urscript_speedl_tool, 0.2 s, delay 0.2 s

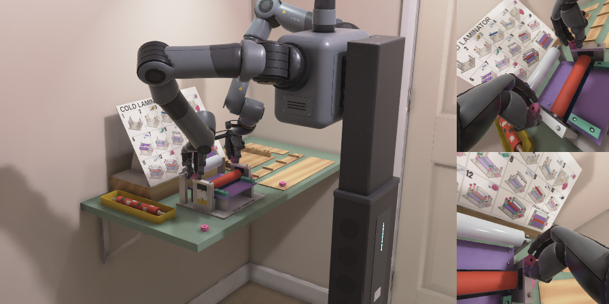R 21 674 2023, 0 100 0, -42 0 91, 24, tips 17 26 124, 25 68 125, 6 67 125, -13 40 67. L -104 675 1855, 0 100 0, 42 0 -91, 25, tips 17 -26 124, 25 -67 124, 6 -67 124, -13 -40 67. Base. Camera 799, 0 31 95, 100 0 0

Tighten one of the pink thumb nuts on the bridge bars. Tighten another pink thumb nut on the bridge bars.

speedl(in_tool([0.002, 0.000, 0.000, 0.01, 0.00, 0.02]), a=5) # right
rq_move(251) # right
set_thumb([0.014, 0.133, -0.059]) # right
set_index([-0.006, -0.056, -0.025]) # right
set_middle([0.000, -0.053, -0.030]) # right
set_ring([0.000, 0.000, -0.013]) # right
speedl(in_tool([-0.001, -0.002, 0.000, 0.00, 0.00, 0.03]), a=5) # left
rq_move(246) # left
set_thumb([0.005, -0.029, -0.010]) # left
set_index([-0.001, 0.013, -0.003]) # left
set_middle([0.000, 0.007, -0.005]) # left
set_ring([0.000, 0.000, 0.000]) # left
set_base([0.000, 0.000, 0.00])
